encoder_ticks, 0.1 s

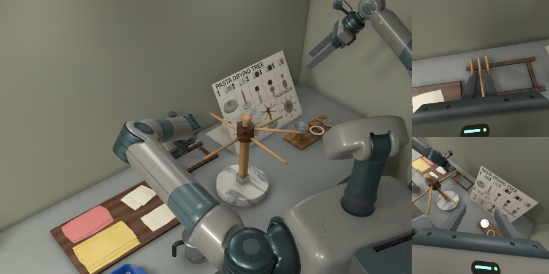R joints 98 48 -61 76 -79 90 -20, 733 -310 415, 37 49 -79, 80 -60 0, 85. L joints 101 23 -125 80 -108 56 88, 818 208 51, 48 17 -86, 32 -95 0, 18. Torso joints 654. Base. Camera -448 525 1156, 74 -27 -61, -35 -94 -1
3165,2589,1359,2907,1151,3076,1823,85,3193,2304,627,2959,815,2683,3045,18,654,0,0,2048

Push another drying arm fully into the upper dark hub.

3165,2589,1359,2908,1151,3076,1823,85,3165,2297,625,2936,796,2667,3050,18,654,0,0,2048
